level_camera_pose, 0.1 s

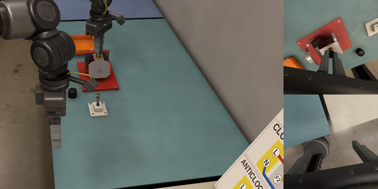R -162 632 791, 0 100 0, 13 0 -99, 110. L -114 727 1395, 0 100 0, -46 0 -89, 10. Camera 868, 4 55 83, 100 -7 0
R459658448500600500513500401110 L472682599500600500454500411010

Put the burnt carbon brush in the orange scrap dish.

L472675599500600500454500411000
